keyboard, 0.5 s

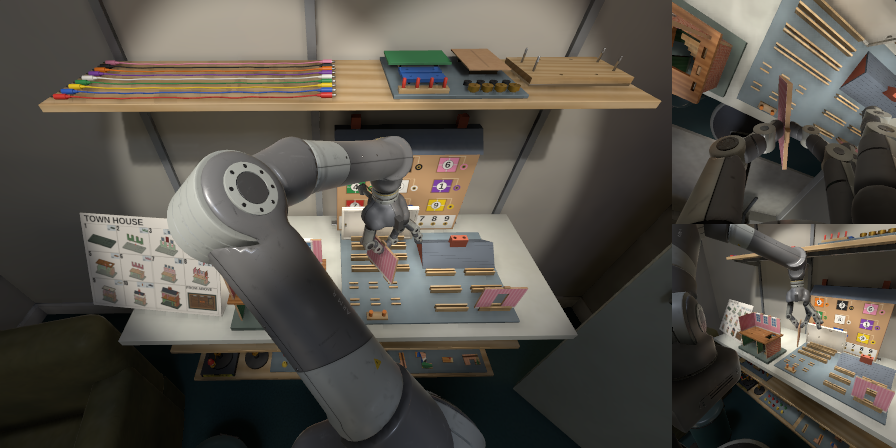R 126 633 565, 8 100 3, 87 -8 49, 0, tips 0 -10 175, 30 108 170, 0 12 177, -30 96 176. Base. Camera 890, 0 70 72, 100 0 0

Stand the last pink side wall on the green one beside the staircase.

> a113 r9 s31 e18
